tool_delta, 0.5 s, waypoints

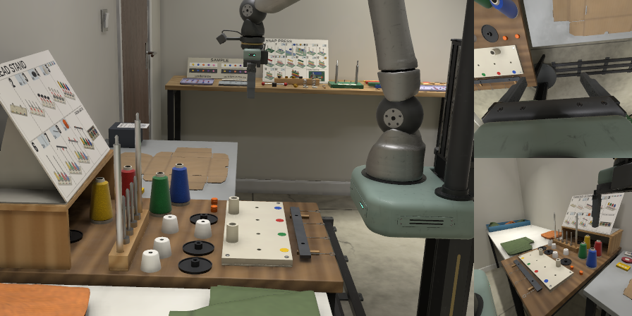R 46 263 1674, 0 100 0, 1 0 100, 110. Camera 1353, 1 27 96, 100 -2 0

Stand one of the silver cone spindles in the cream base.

R527489505
